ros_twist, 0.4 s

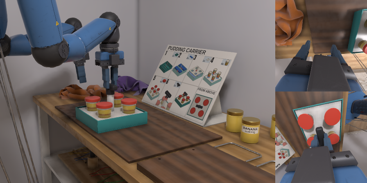R 422 2 151, 0 0 -100, -100 -2 0, 21. L 416 267 132, 12 -4 -99, -26 -96 0, 73. Base. Camera -97 -1034 393, 51 83 -23, 85 -52 0

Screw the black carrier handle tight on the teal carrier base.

right_twist: {linear: {x: 0.000, y: 0.000, z: 0.000}, angular: {x: 0.00, y: 0.00, z: 0.00}}
right_gripper: {position: 0.044}
left_twist: {linear: {x: 0.000, y: 0.000, z: 0.000}, angular: {x: 0.00, y: 0.00, z: 0.00}}
left_gripper: {position: 0.073}
cmd_vel: {linear: {x: 0.000, y: 0.000}, angular: {z: 0.000}}
